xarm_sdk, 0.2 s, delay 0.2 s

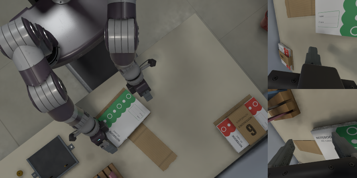R 446 -235 79, 59 7 -80, -80 19 -57, 94. L 419 1 105, 64 -2 -76, -76 14 -64, 0. Base. Camera 458 -114 1362, -8 7 -99, 66 75 0
right.set_servo_cartesian([446.0, -234.9, 78.8, -144.4, 9.8, -96.2])
right.set_gripper_position(850)
left.set_servo_cartesian([418.9, 1.4, 104.8, -140.1, 4.5, -97.0])
left.set_gripper_position(0)
base.move(0.0, 0.0, 0.0)

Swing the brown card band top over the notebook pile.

right.set_servo_cartesian([462.5, -182.0, 83.4, -150.7, 28.9, -121.8])
left.set_servo_cartesian([434.4, -4.1, 158.2, -134.7, 16.8, -124.0])
base.move(-0.1, 0.1, 0.0)
